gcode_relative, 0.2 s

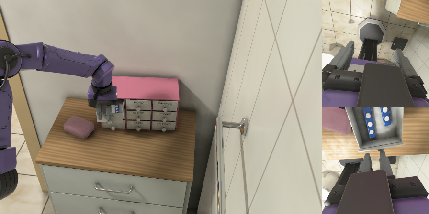R 506 -405 173, 0 0 -100, 12 -99 0, 22. L 358 -11 403, 0 0 -100, 0 -100 0, 94. Camera -359 -672 1020, 74 6 -67, 11 -99 4

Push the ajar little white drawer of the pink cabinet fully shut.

T1 G91 G1 X21.7 Y2.3 Z-1.7
